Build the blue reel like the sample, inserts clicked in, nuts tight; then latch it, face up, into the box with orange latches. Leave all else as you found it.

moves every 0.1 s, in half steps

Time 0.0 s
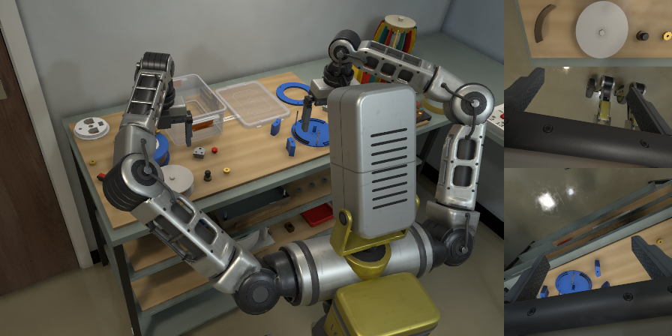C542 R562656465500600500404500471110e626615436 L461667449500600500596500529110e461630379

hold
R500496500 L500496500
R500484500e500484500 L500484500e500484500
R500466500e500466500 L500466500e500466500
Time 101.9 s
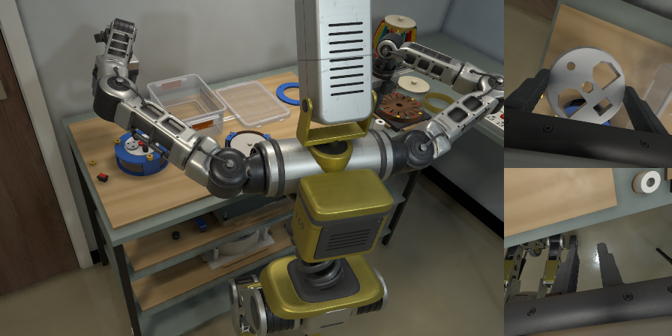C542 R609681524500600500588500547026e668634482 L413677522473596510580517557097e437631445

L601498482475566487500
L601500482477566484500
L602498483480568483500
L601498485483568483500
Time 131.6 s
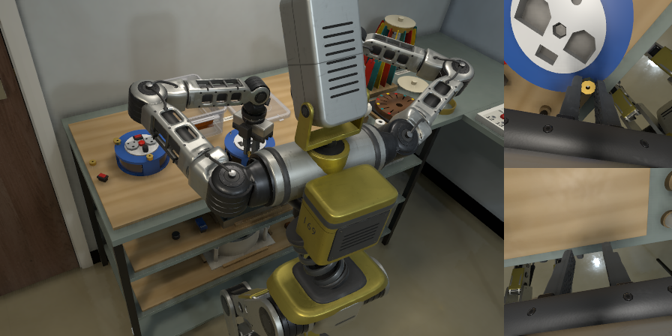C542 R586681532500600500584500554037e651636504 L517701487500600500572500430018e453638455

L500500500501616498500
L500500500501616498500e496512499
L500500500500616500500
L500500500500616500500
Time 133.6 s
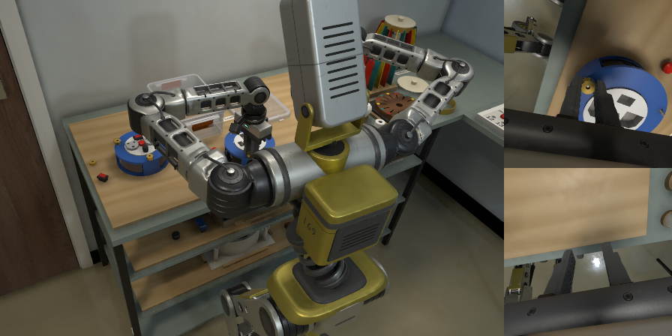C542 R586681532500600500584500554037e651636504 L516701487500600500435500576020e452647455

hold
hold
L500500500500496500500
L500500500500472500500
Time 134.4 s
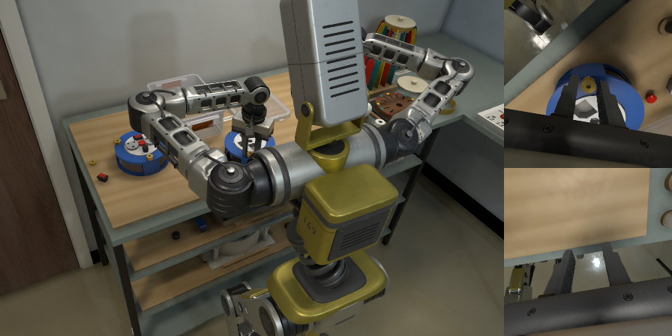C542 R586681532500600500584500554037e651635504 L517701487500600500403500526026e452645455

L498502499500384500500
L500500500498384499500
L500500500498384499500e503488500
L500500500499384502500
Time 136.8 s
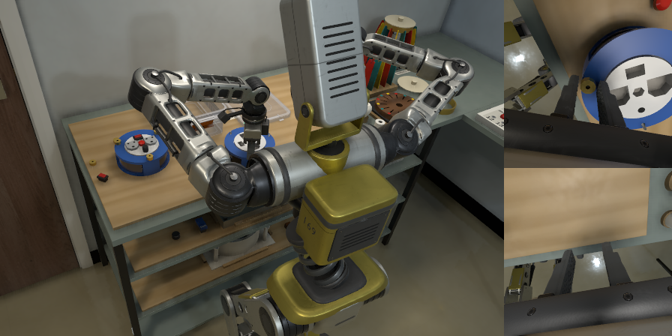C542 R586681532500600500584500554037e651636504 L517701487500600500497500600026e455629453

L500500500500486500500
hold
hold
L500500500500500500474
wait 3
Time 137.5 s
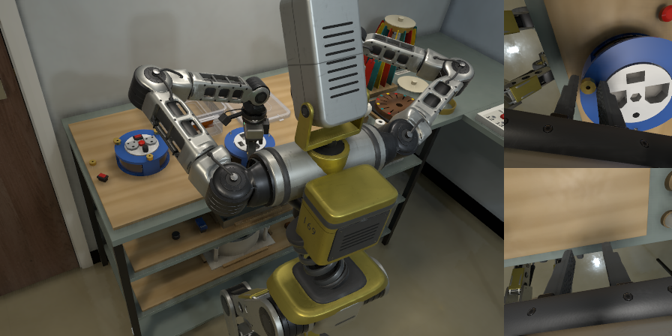C542 R586681532500600500584500554037e651636504 L517701487500600500491500600026e455628453

hold
hold
L500500500500516500500
L500500500500544500500
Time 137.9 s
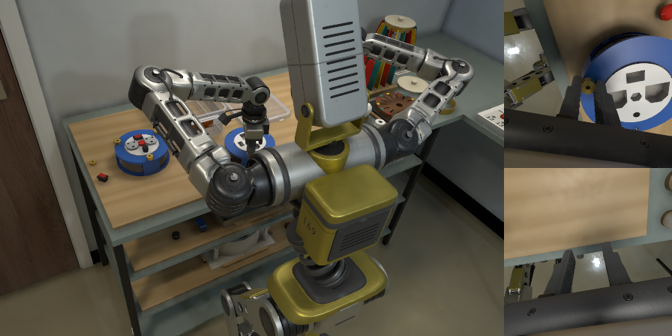C542 R586681532500600500584500554037e651636504 L517701487500600500495500600018e455628453

L500500500500572500500
L500500500500596500500
L500500500500612500500e496514502
L500500500500616500500
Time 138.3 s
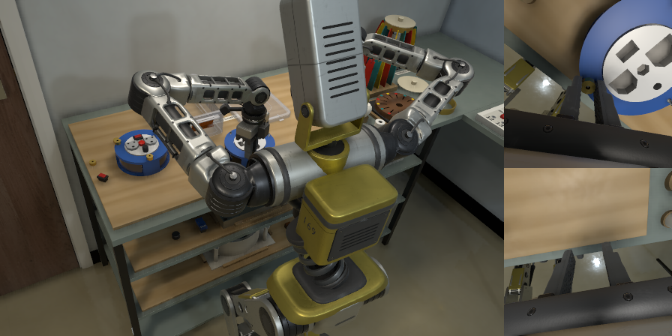C542 R586681532500600500584500554037e651636504 L517701487500600500557500582018e454631454

L500500500500616500500
L500500500500616500500
L500500500500616500500e496514502
L500500500500616500500
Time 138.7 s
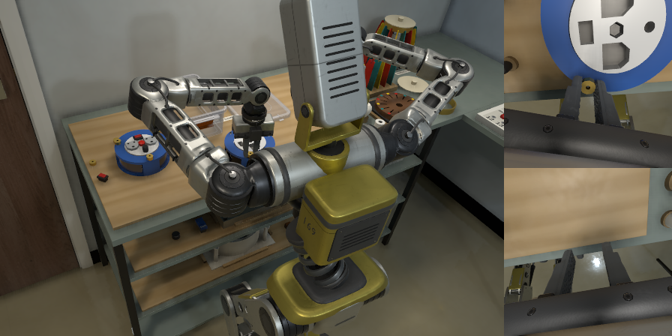C542 R586681532500600500584500554037e651636504 L516701487500600500599500511018e453635454

L502500501500616500500
L502500501500618500500e499510502
L502500501501618498500
L500500500501616498500
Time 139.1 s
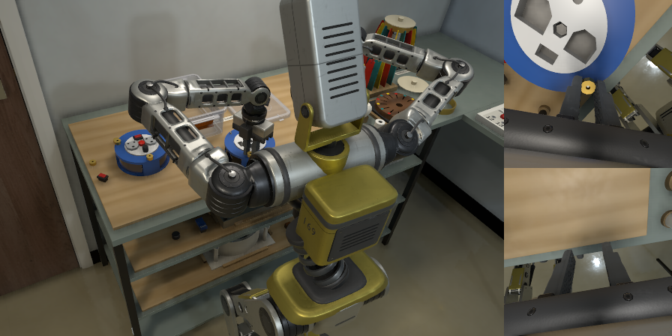C542 R586681532500600500584500554037e651636504 L517701487500600500573500431018e453638455

L500500500500616500500
L500500500500616500500e499508502
L500498500500616500500
L500498500500616500500
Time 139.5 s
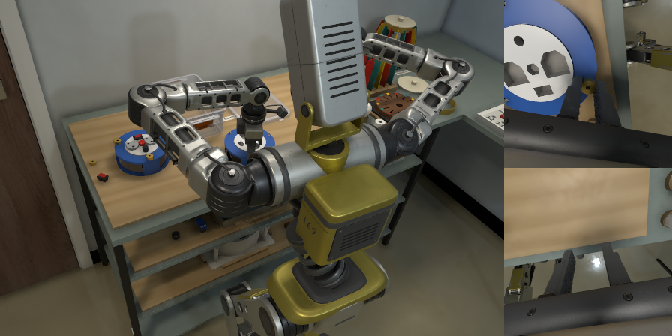C542 R586681532500600500584500554037e651635504 L517701487500600500496500400018e452641455

L500498500500616500500
L500500500500616500500e502504501
L500500500500618500500
L500498500500618500500
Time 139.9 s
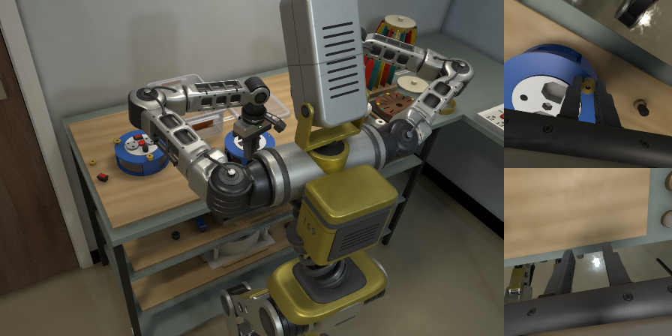C542 R586681532500600500584500554037e651636504 L517701487500600500422500437018e452643455

L500498500500616500500
L500500500500616500500e497508500
L500500500501616498500
L500498500500616500500
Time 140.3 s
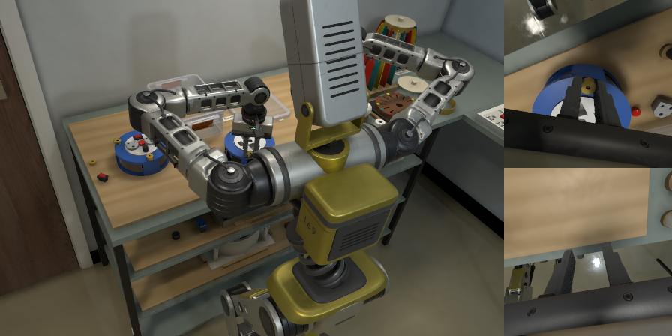C542 R586681532500600500584500554037e651635504 L516701487500600500402500518018e452645455

L500498500500606500500
L500498500500588500500e498500499
L500498500500560500500
L500498500500528500500
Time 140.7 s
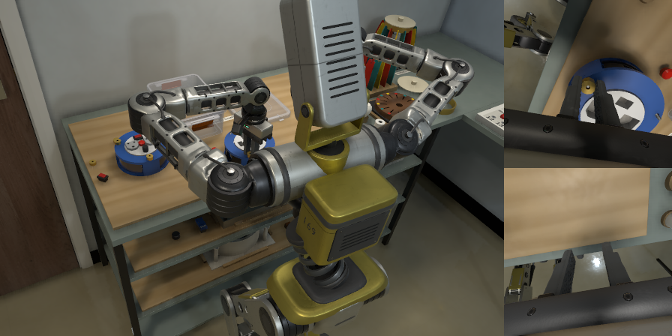C542 R586681532500600500584500554037e651636504 L516701487500600500432500573018e452646455

hold
hold
R484504497493494502463 L501498498500500500510
R461508494486486504500 L500498500500496500508
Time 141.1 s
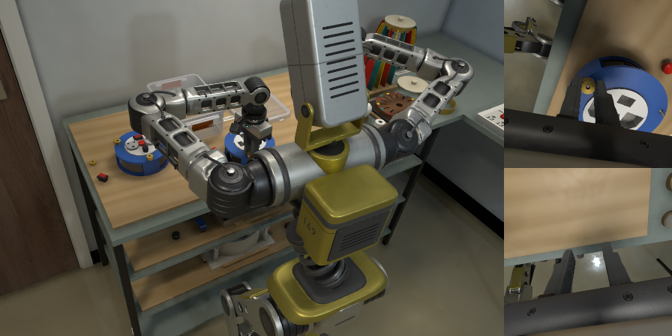C542 R585681532500600498583501555031e650635505 L517701487500600500434500575023e452646455

R431512489477476509500 L500500500500472500500
R406516485467468514500 L500502500500442500500
R392518483462464521500 L500502500500414500500
R388518482461462522500 L500500500500394500500e497490497
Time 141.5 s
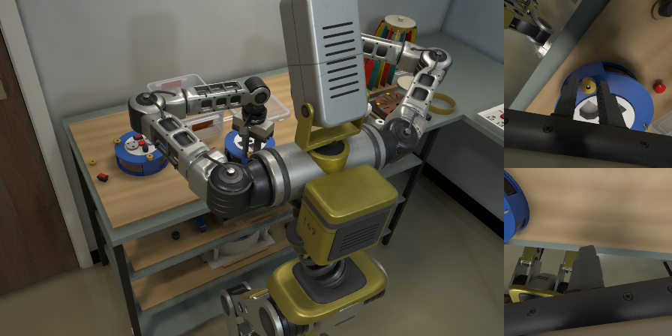C542 R566684529493597476568522569000e636633514 L517701487500600500411500545026e452646455

R386516481463462526500 L500500500500386500500
R385516482463464529500 L500500500500384500500
R385518482463466532500 L500500500500382500500e501490498
R389518481465468533500e400542524 L500500500500382500500
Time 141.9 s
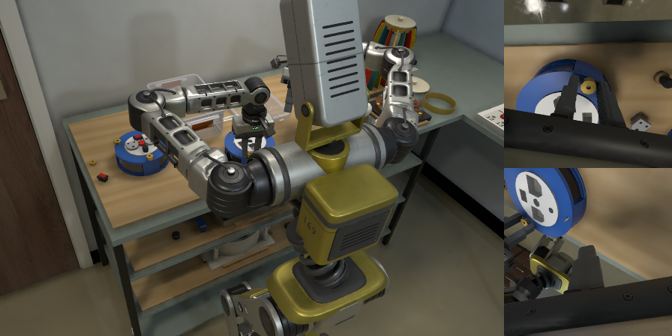C542 R542688525485584447541554574000e615639523 L517701487500600500407500463026e452644455

R405530471472476531500 L500500500500384500500
R425544462481484523500 L500498500500384500500
R458544463490492512500 L500498500500384500500e501488498
R483534473 L500500500500384500500
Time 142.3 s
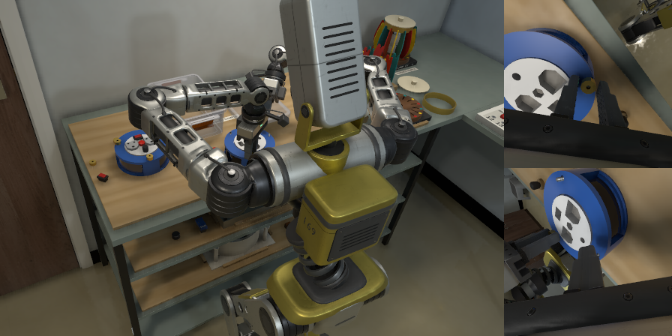C542 R525696517481571432520571568000e601649525 L516701487500600500478500403026e452641455

R496522486 L501500498500384500500
R500516497 L500500500500384500500e503486500
R500512500 L500500500500384500500
R502512501 L500500500500384500500
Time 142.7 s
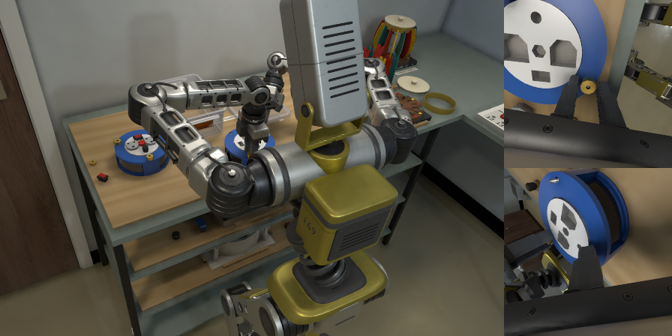C542 R525699516480571432520570568000e602650525 L517701487500600500550500413026e452639455

R502512501 L500502500498384499500e504484498
R500510500 L500500500498384499500
R500506500 L500498500500384500500
R500506500500500500500 L500500500500384500500
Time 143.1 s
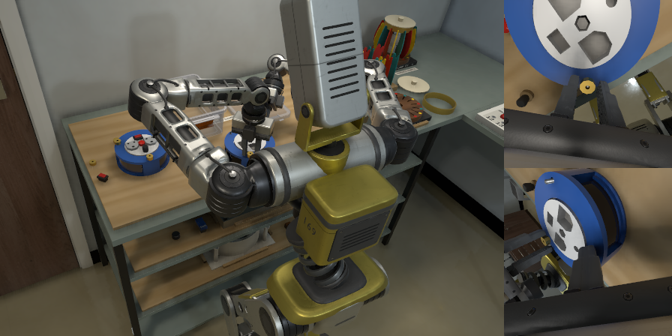C542 R525701516480571432520570568000e602651525 L517701487500600500598500481026e453636454

L500500500500384500500e504484498
L500500500500384500500
L499500502500382500500
L499500502500382500500e504484498
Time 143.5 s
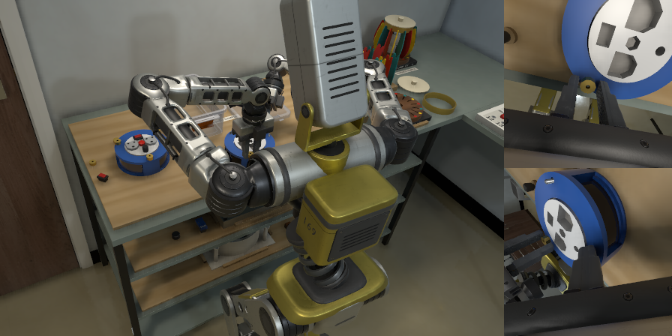C542 R525701517480571432520571568000e602651525 L517701487500600500579500562026e454633454

L500500500500384500500
L500500500500388500500e505478497
L500500500500402500500
L499500502500424500500
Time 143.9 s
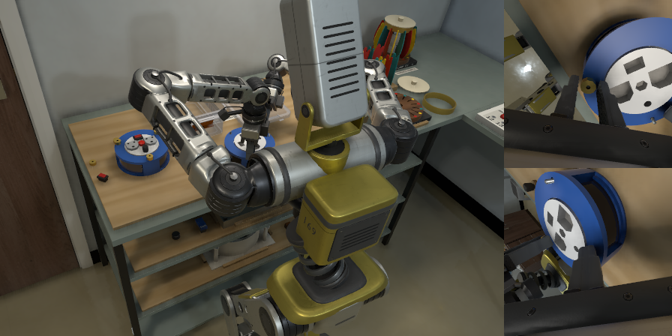C542 R525701517480571432520571568000e602651525 L517701487500600500510500600026e455629454

L500500500500458500500
L500500500500486500500
hold
hold
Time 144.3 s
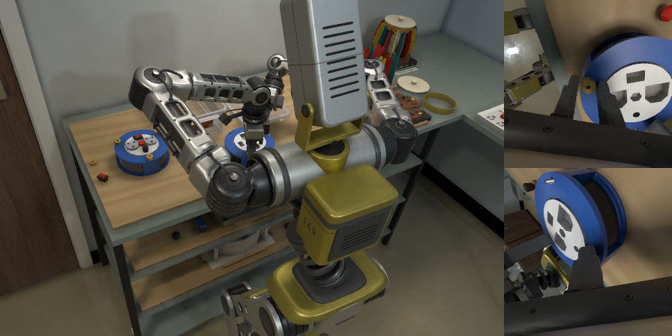C542 R525701517480571432520571568000e601651525 L517701487500600500491500600026e455628454

R500508500 L500500500500500500474
L500500500500504500500
R500510500 L500500500500528500500
L500500500500556500500
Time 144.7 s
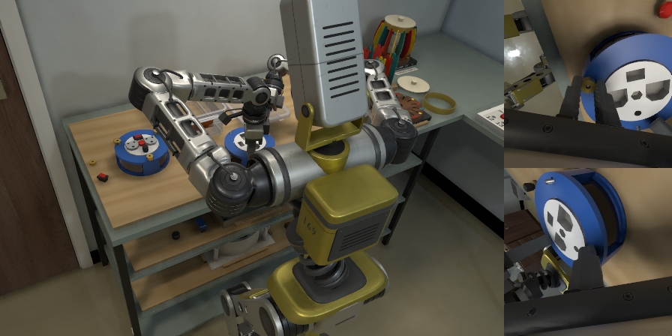C542 R525701517480571432520571568000e601651525 L517701487500600500499500600018e455629454

L500500500500586500500e494512501
L500500500498604499500
L499500502498612499500
L499502502500614500500e496514502
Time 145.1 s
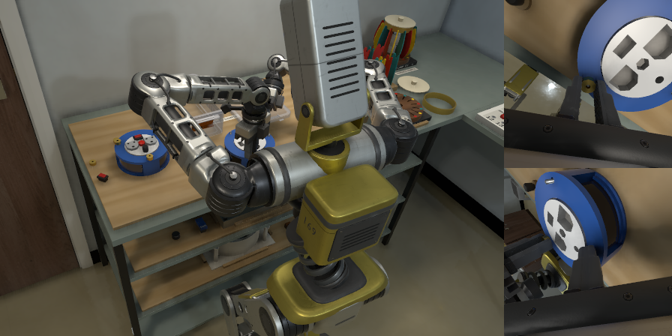C542 R525701516480571432520571568000e601651525 L517701487500600500565500576018e454633454

L499502502500614500500
L500502503500614500500
L500502503500616500500
L500502503500616500500e499510502
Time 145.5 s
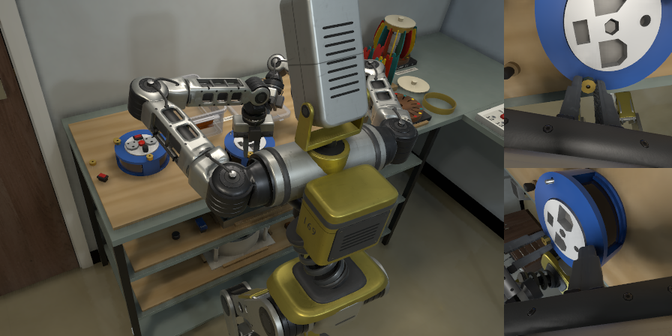C542 R525701516480571432520571568000e601651525 L516701487500600500600500502018e453636454

L500502503500614500500
L500502503500614500500
L502502501500614500500
L502502501501616498500e497510500
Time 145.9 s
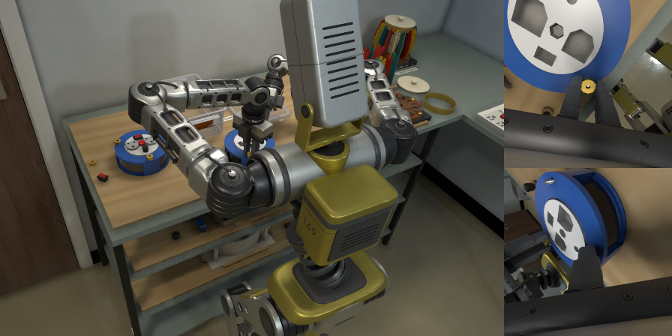C542 R525701517480571432520571568000e601651525 L516701487500600500569500427018e452639455

L502502501501616498500
L502502501500614500500
L502502501500614500500
L502502501500612500500e497508500
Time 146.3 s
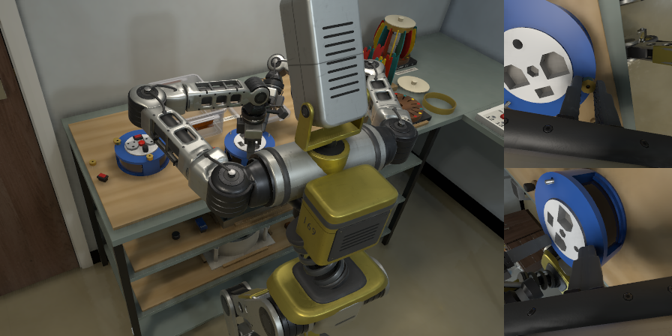C542 R525701516480570432520571568000e601651525 L516701487500600500481500402018e452642455

L502502501500592500500
L502502501500568500500
L502502501500556500500
L502502501500554500500
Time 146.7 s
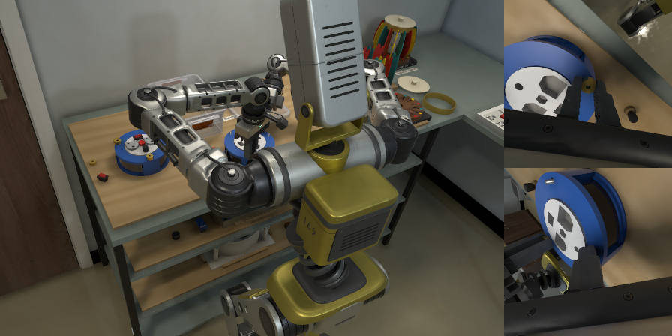C542 R525701517480571432520571568000e601651525 L516701487500600500440500420018e452643455

L500502500500556500500
L500502500500556500500
L500502500500554500500
L500502500500554500500e500500500
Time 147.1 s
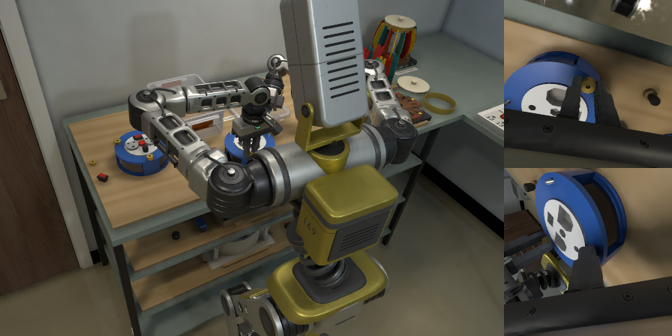C542 R525701517480571432520571568000e601651525 L516701487500600500413500450018e452644455

L500502500500554500500
L500502500500552500500
L500502500500536500500
hold
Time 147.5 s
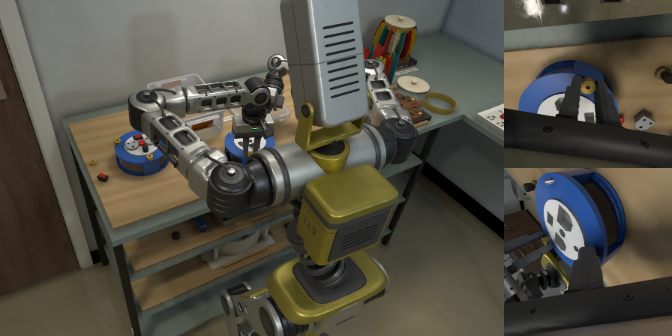C542 R525701517480571432520571568000e601651525 L517701487500600500402500481019e452644455

hold
L502500501498528499500
L502500501498554499500
L500500503501566498500
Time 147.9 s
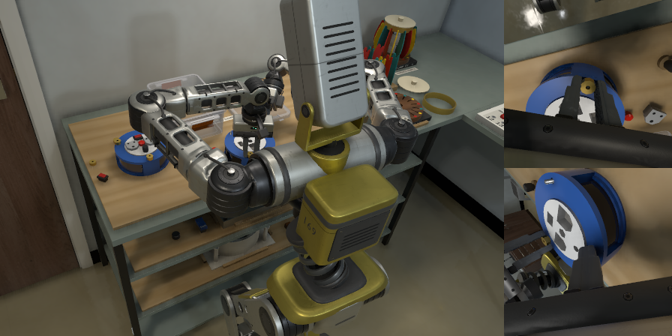C542 R525701517480571432520571568000e601651525 L517701487500600499400500500019e452645455

L500500503501566498500e497500497
L500500500500564500500
L500500500500562500500
L500502500500566500500
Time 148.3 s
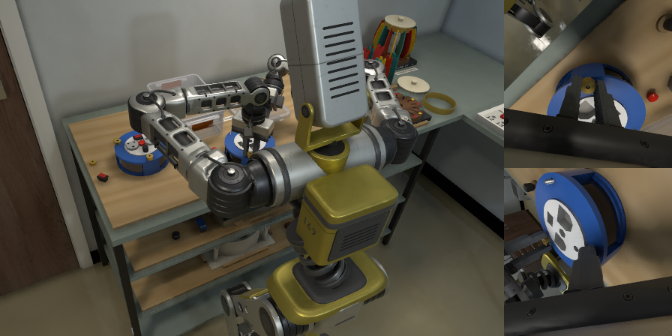C542 R525701517480571432520571568000e601651525 L516701487500600500411500545018e452646455

L500502500500564500500
L500500500500540500500
L502500501498516499500
hold
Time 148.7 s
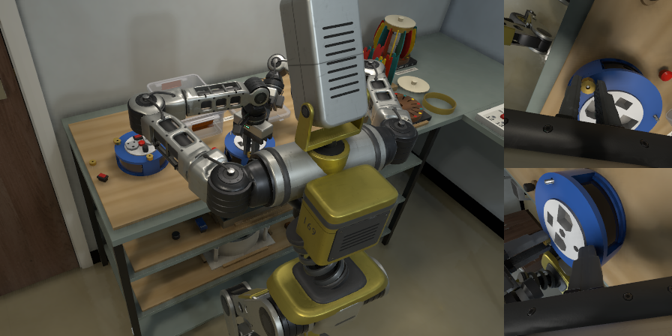C542 R525701517480571432520571568000e602651525 L516701487500600500428500569019e452647455

hold
L502500501500500500511
hold
hold
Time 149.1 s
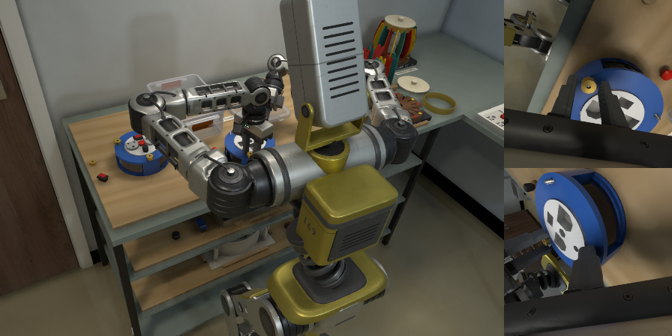C542 R525701517480571432520571568000e601651525 L517701487500600500428500569030e452647456

hold
R500508500
R502496507
R506482515
R506468521
